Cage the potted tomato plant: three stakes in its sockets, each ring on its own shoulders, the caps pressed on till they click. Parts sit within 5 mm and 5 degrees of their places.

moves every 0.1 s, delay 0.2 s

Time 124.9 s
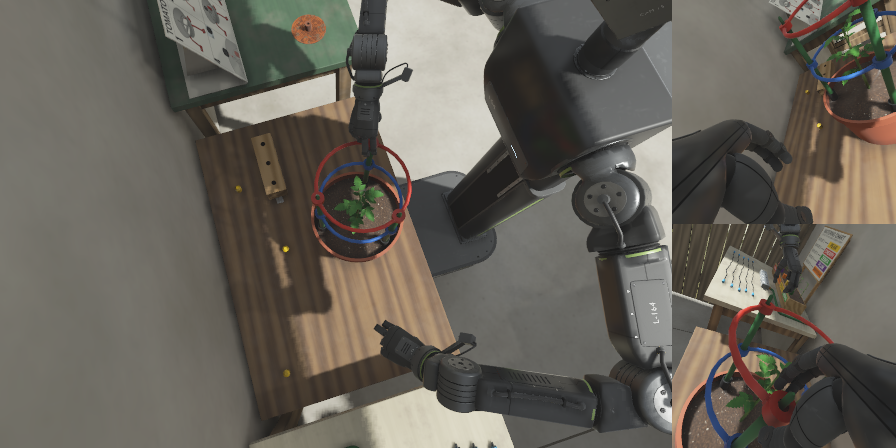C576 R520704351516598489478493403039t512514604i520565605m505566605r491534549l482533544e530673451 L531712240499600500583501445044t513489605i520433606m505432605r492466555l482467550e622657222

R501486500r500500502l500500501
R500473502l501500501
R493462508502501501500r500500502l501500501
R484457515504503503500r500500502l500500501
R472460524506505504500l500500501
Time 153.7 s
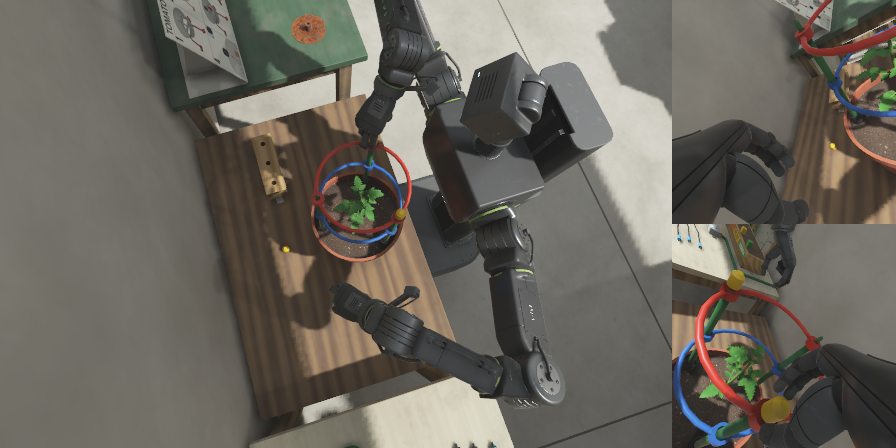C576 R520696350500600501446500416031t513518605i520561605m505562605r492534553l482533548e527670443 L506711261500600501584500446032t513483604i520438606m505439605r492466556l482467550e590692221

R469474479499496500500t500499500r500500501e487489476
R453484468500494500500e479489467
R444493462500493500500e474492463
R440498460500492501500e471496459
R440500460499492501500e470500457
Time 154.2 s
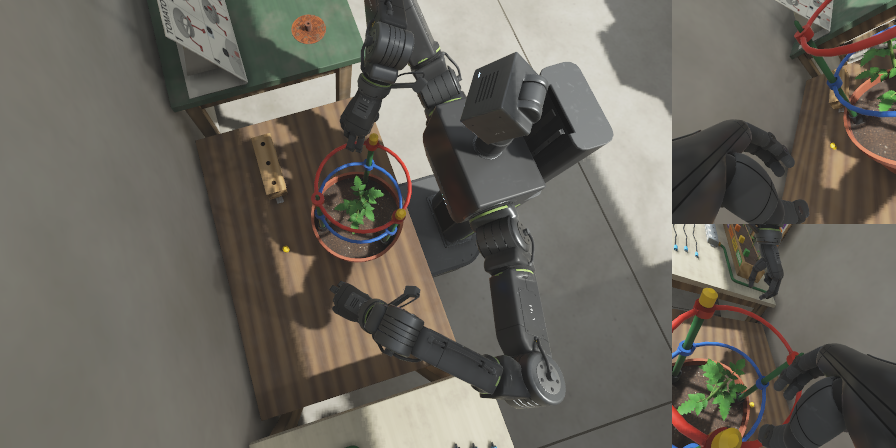C576 R510687343501600500450501414033t513516605i520563606m505562605r492534556l482532550e524667437 L506711261500600500584500446032t513483604i520438606m505439605r492466556l482467550e590692221

R440501460499492501500e470503455
R440501459499493501500e470505451
R439501459499493501500e471507448
R439501459499493501500e473510444
R440506460499492501500e475514442
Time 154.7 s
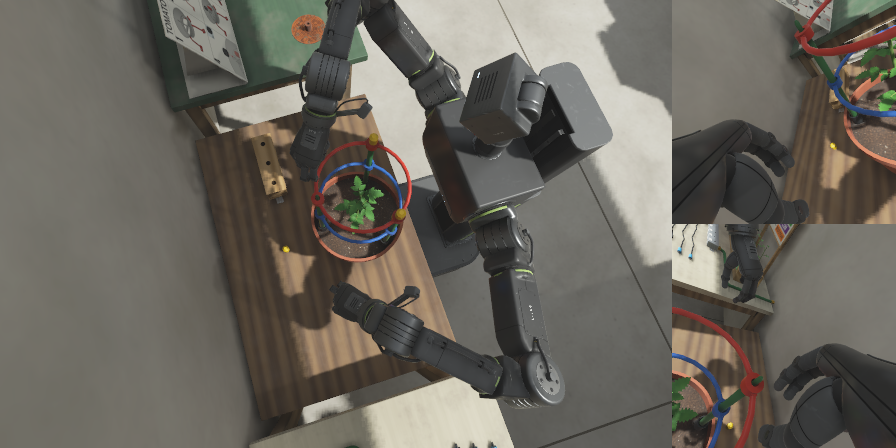C576 R485687327501600500460501408033t513516605i520563606m505562605r492534556l482532550e512666419 L506711261500600500584500446032t513483604i520438606m505439605r492466556l482467550e590692221

R442514461499491502500e477520441
R450528466499491502500e478526450
R460545474499491502500e478531466
R473558483499491501500e479533484
R485567491499491501500e481533500
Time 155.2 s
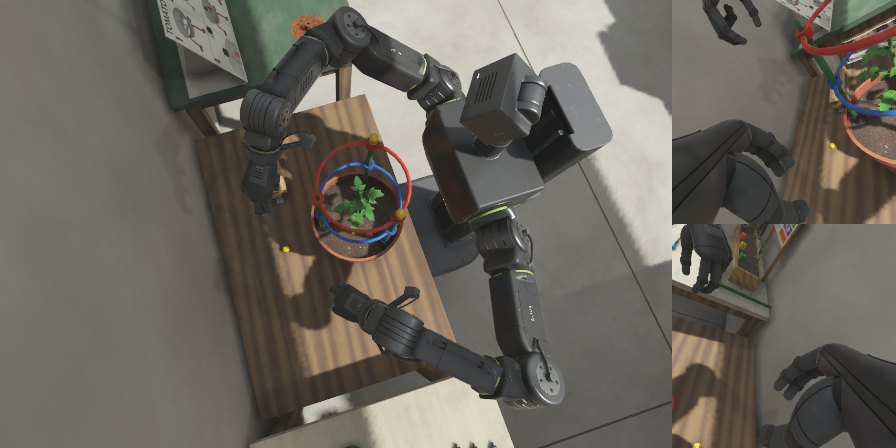C576 R464690312501600500470501405033t513516605i520563606m505562605r492534556l482532550e502672396 L506711261500600500584500446032t513483604i520438606m505439605r492466556l482467550e590692221

R493572497499492501500e482533508
R497573500499492501500e483534510
R499573500500492500500e486534509
R499573500500492500500
R500573500500493500500
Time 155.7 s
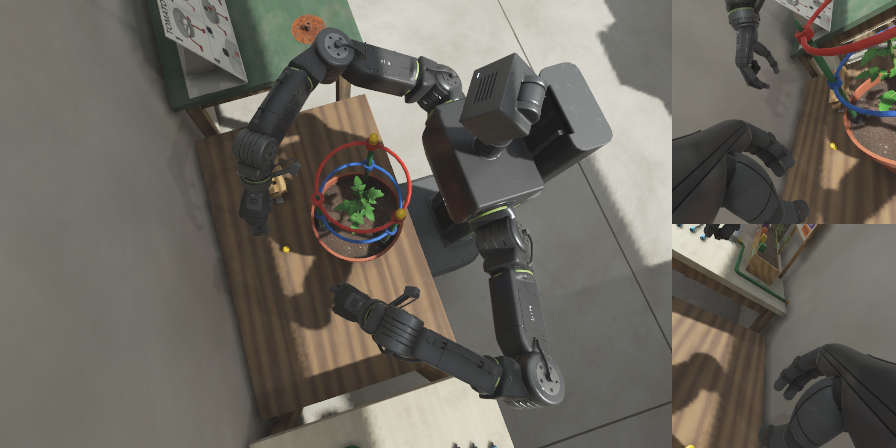C576 R456719307500600500483500402033t513516605i520563606m505562605r492534556l482532550e494685394 L507711261500600501584500446032t513483604i520438606m505439605r492466556l482467550e591692221

R500573500500493500500
R500573501500493500500e490539498
R500573501499492500500e491540495
R500573500499492500500e494541495
R500573500499493500500e495542492
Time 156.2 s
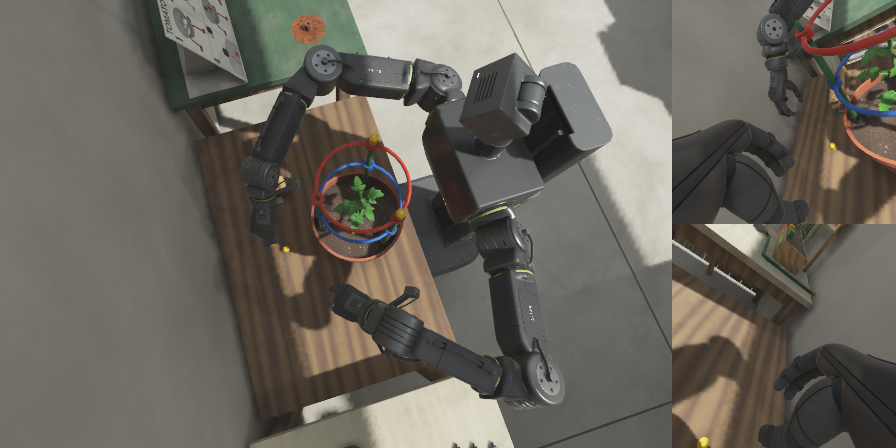C576 R456749307500600500493500400033t513516605i520563606m505562605r492534556l482532550e489700396 L506711261500600501584500446032t513483604i520438606m505439605r492466556l482467550e591692221

R500573500500494500500
R500573501500495501500
R500573501500496501500
R500572501
R501566501e505541485
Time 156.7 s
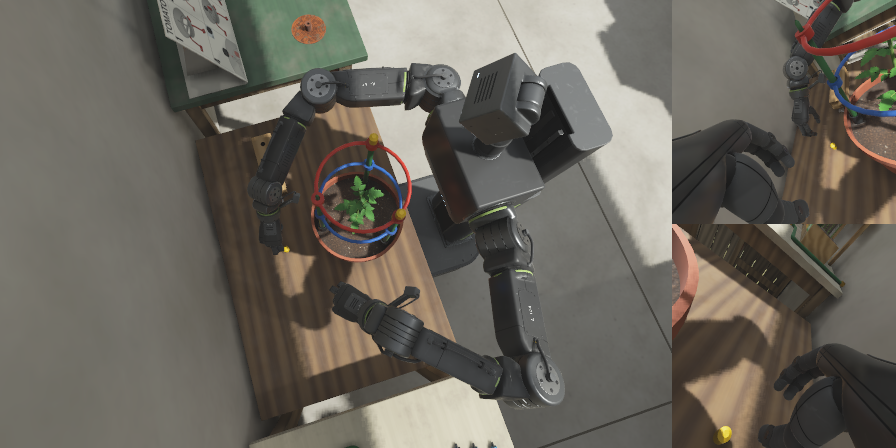C576 R455776306501600500502500400033t513516605i520563606m505562605r492534556l482532550e487716393 L506711261500600501584500446032t513483604i520438606m505439605r492466556l482467550e591692221

R501557501e506535486
R501540501e506525490
R501523501e504516493
Re502507496
hold
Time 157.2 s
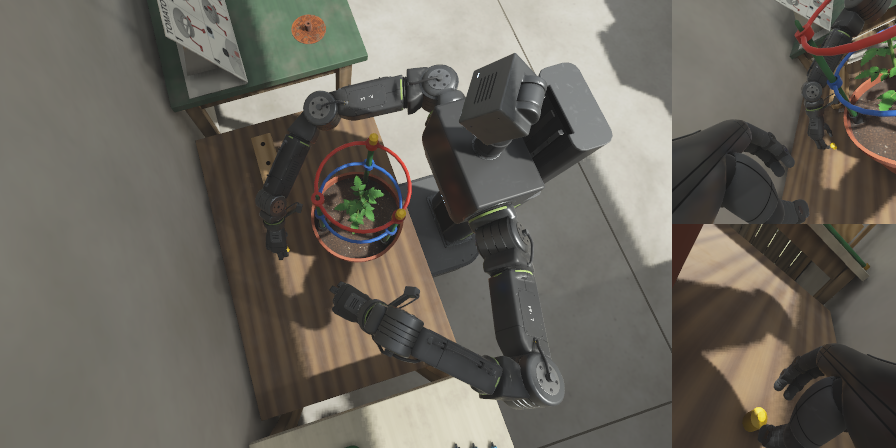C576 R455803306501600500504500400033t513516605i520563606m505562605r492534556l482532550e489732388 L506711261500600501584500446032t513483604i520438606m505439605r492466556l482467550e591692221

R501500501500500500500
R501499501
hold
R501500501
R500506501
R500513501t500504500i500496500m500496500
R500518501t500505500i500494500m500495500
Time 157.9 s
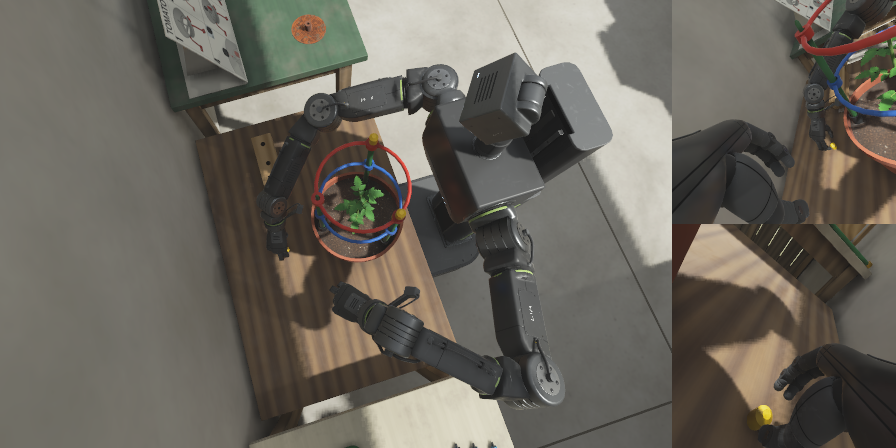C576 R455804306500600500504500400033t513516605i520563606m505562605r492534556l482532550e490734387 L506711261500600501584500446032t513483604i520438606m505439605r492466556l482467550e591692221

R500517500t500505500i500494500m500495500
R501512500t500504500i500494500m500495500
R501506501t500504500i500494500m500495500
Rt500504500i500494500m500495500
Rt500504500i500494500m500494500
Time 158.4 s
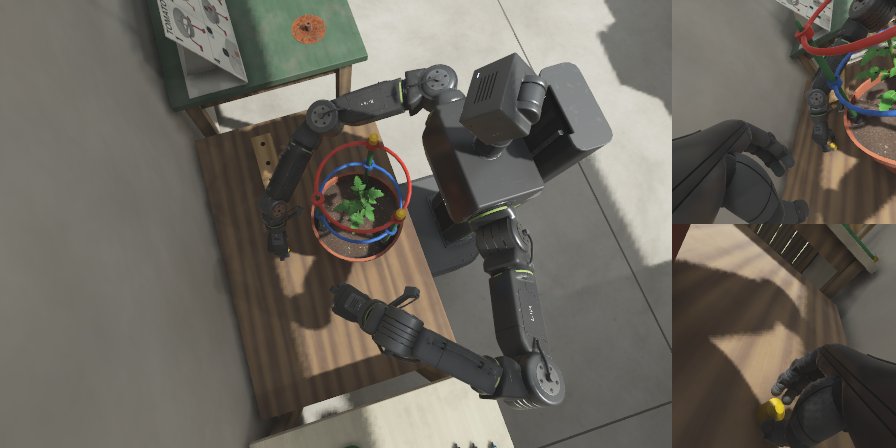C576 R455811306501600500504500400020t513522605i520555606m505555606r492534556l482532550e491738385 L506711261500600501584500446032t513483604i520438606m505439605r492466556l482467550e591692221

Rt500501500i500498500m500499500
Rt500508498i499496498m500497498r500500499
Rt501516495i498494497m500494496r500500497l500501498
Rt502519493i498492497m500492496l501500498
R500490501t502518494r500500497l501500498
R501475501i499490497m499491497l501500498
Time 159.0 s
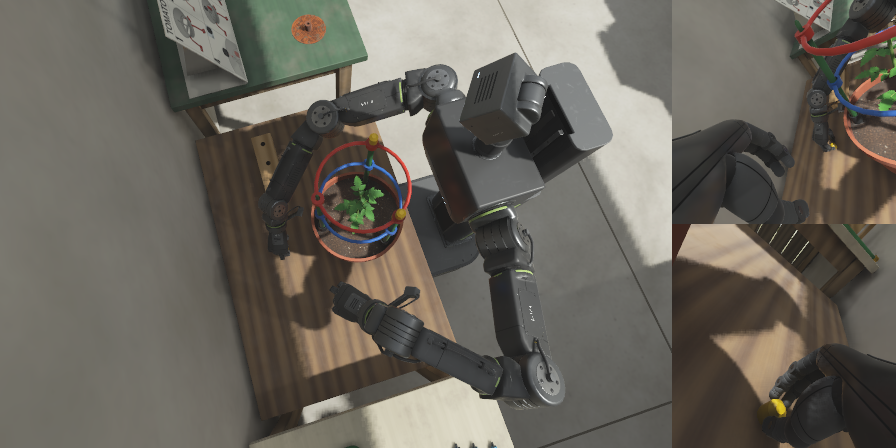C576 R455811306500600500504500400014t513524605i520551605m505552605r492534554l482533549e491739385 L506711261500600501584500446032t513483604i520438606m505439605r492466556l482467550e591692221

R500456501r500500498e492471511
R501442501r500500498l500500498e491462513
R501433501e492457513
R501429501r500500498l500500498e494456511
R501428501500501500500e496458510
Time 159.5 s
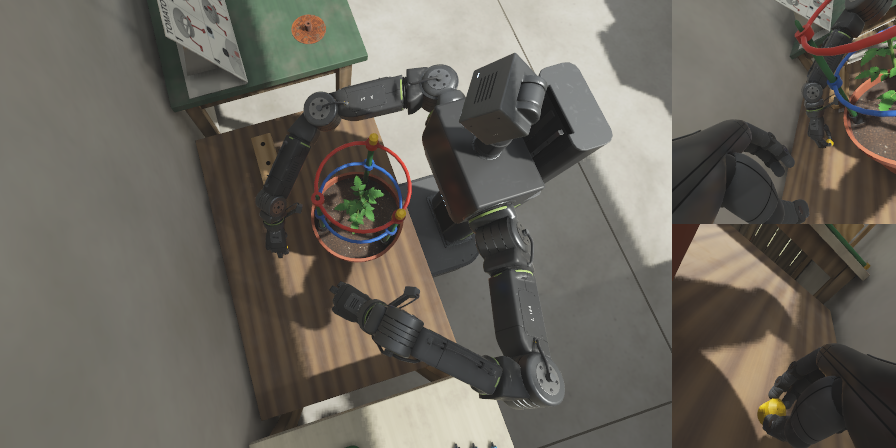C576 R455800306500600500504500400013t513525604i521550605m504552605r492534551l483533546e489731388 L506711261500600501584500446032t513483604i520438606m505439605r492466556l482467550e591692221

R501427501500503500500e498459508
R502427501500505499500r499501499l500501499e501459509
R503427502500506499500
R503427501500508499500
R503427502500509500500
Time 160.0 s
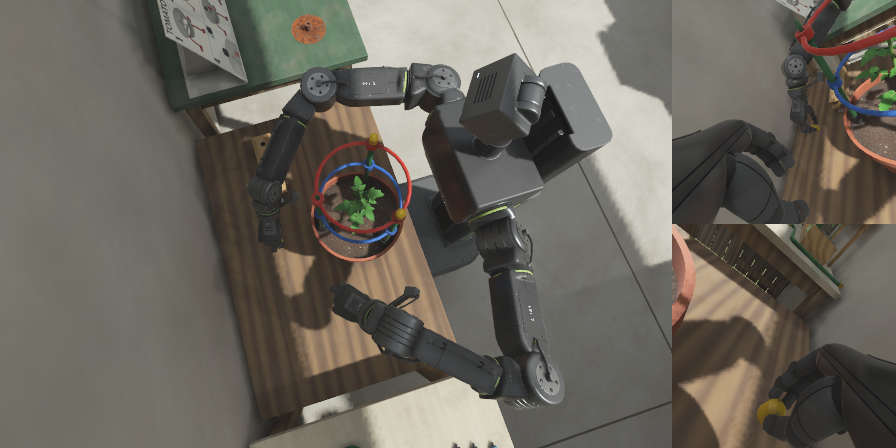C576 R455771306500600500501500400013t513525604i521550605m504552605r492534549l482533544e487714393 L506711261500600501584500446032t513483604i520438606m505439605r492466556l482467550e591692221

R503427502500510500500r500501499l500501499e508459503
R503427502500510500500e510459500
R503428501500510500500e511461497
R503428501500510500500e512463495
R503427501500510500500e513465493
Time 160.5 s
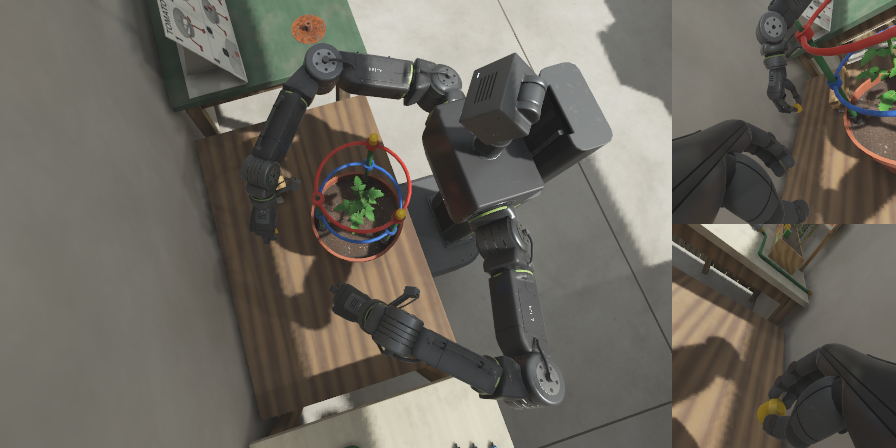C576 R456742306500600500489500401013t513525604i521550605m504552605r491535548l482535543e490697396 L506711261500600501584500446032t513483604i520438606m505439605r492466556l482467550e591692221

R503427502500510500500e515466491
R504428502500510500500e516468488
R504428502500510500500e517469484
R508428503500511500500e519469485
R514430505500512500500e521468488
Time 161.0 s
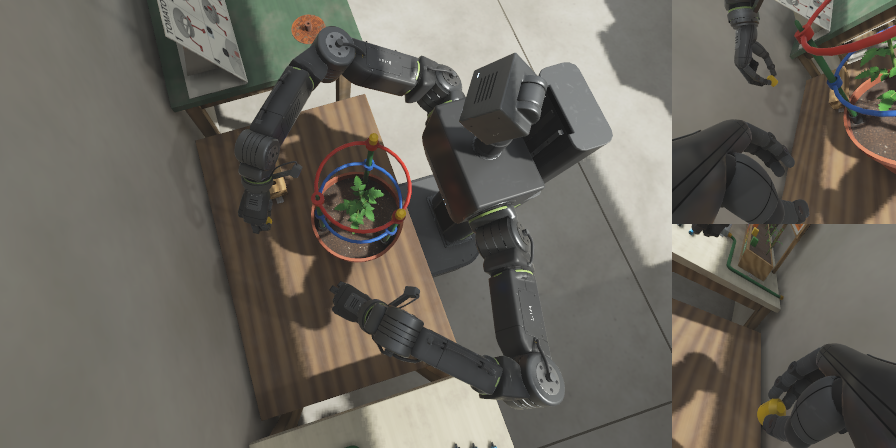C576 R456713307500600500475500403013t513525604i521550605m504552605r491535547l482535543e496682394 L506711261500600501584500446032t513483604i520438606m505439605r492466556l482467550e591692221

R528441509500512500500e522468502
R543455514500512500500e523468519
R556472518500512500500e524471533
R564486521500512500500e525474539
R561501520500510500500e523480537
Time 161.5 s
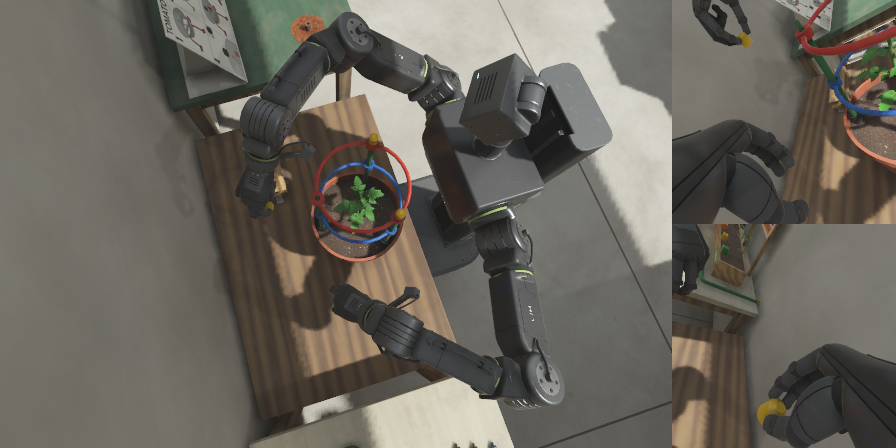C576 R464687308500600500460500409013t513525604i521550605m504552605r491535547l482535543e504669393 L506711260500600501584500446032t513483604i520438606m505439605r492466556l482467550e591692221

R552514517500509499500
R536517512500506499500
R520513507
R509506504i497490496m501492496r500501499
hold
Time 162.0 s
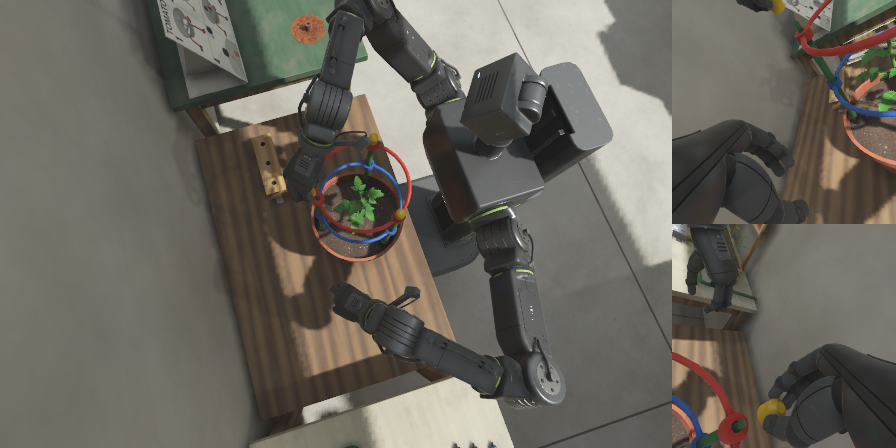C576 R486687315499600499447499415013t513525604i521550605m504552605r491535547l482535543e513661407 L507711261500600501584501446032t513483604i520438606m505439605r492466556l482467550e590692221

hold
hold
R502506501
R503511501
R502516502
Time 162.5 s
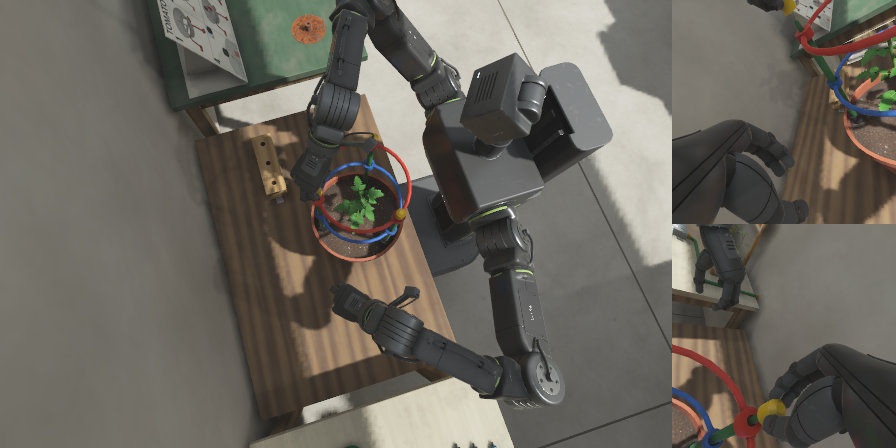C576 R488689316500600500446500416013t513525604i520550605m506552605r492536547l482535542e513661408 L506711261500600501584500446032t513483604i520438606m505439605r492466556l482467550e590692221

R502516502
R501511502
hold
hold
R501500501
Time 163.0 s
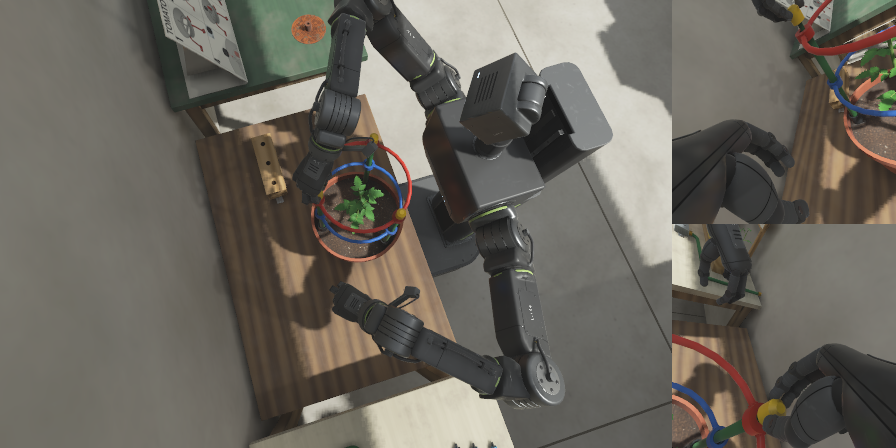C576 R488694316500600500446500416013t513525604i520550605m506552605r492536547l482535542e512662409 L506711261500600501584500446032t513483604i520438606m505439605r492466556l482467550e590692221

hold
hold
R500504501t502525490i497487495m499488495
R500508501t503527488i497486494m499487494
R500512502
R500512502
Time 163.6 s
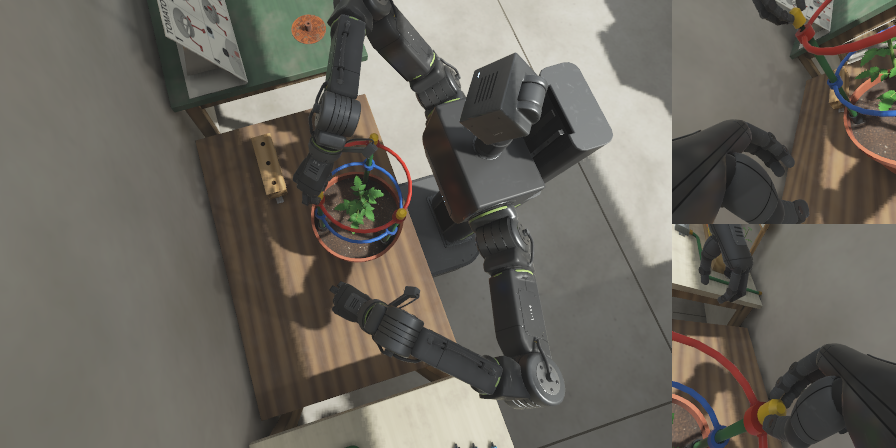C576 R488695316500600500446500416013t513525604i519550605m506552605r492536547l482535542e512662409 L506711261500600501584500446032t513483604i520438606m505439605r492466556l482467550e590692221

R500512502
hold
R499506501e502499498
R500501501e503497498
R500496501
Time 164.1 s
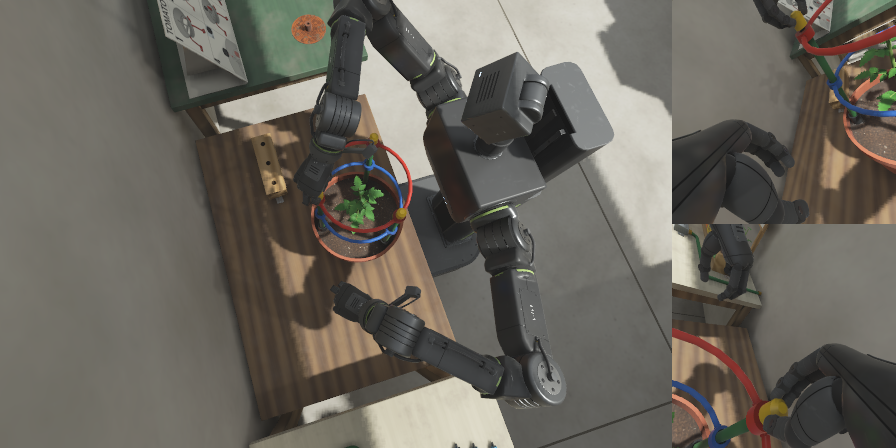C576 R488696316500600499446499416012t513525604i519550605m506551604r492536547l482535542e511663410 L507711261500600501584501446032t513483604i520438606m505439605r492466556l482467550e590692221

R500493501
R501493501
hold
hold
hold
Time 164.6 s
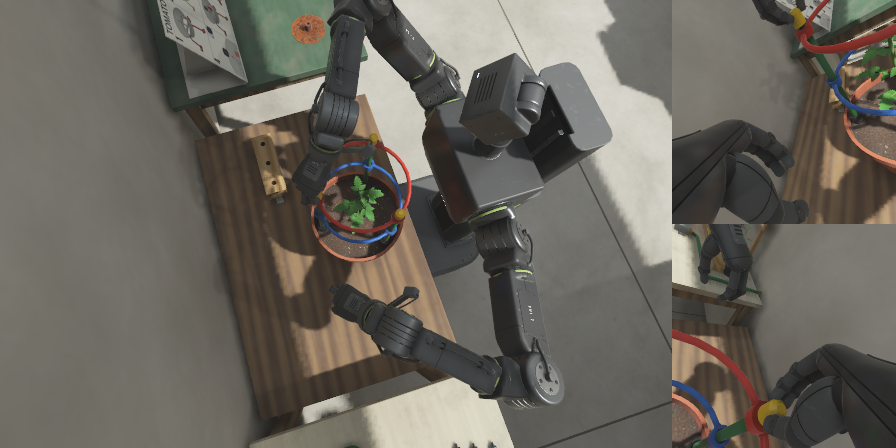C576 R488695316500600500446500416013t513525604i519550605m506551605r492536547l482535542e512662409 L506712261500600501584500446032t513483604i520438606m505439605r492466556l482467550e590692221

hold
hold
hold
R501499502
hold
R500498502
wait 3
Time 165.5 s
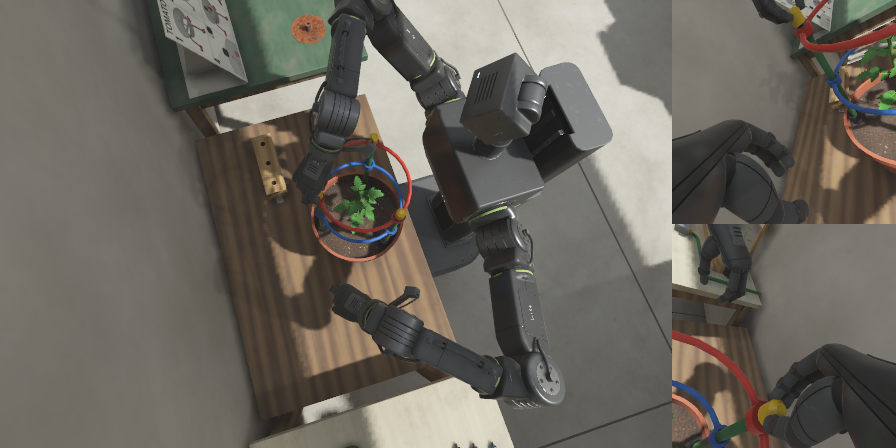C576 R488694316500600500446500416013t513525604i519550605m506551605r492536547l482535542e513662410 L506711261500600501584500446032t513483604i520438606m505439605r492466556l482467550e590692221

R501502501
R501505502t502521493i499490497m499490496
R501506502t501507498i500496499m500497499
Rt500499500i499500500m500501500
R501502501t500499500i499501500
Rt500499500i499502500m500502500
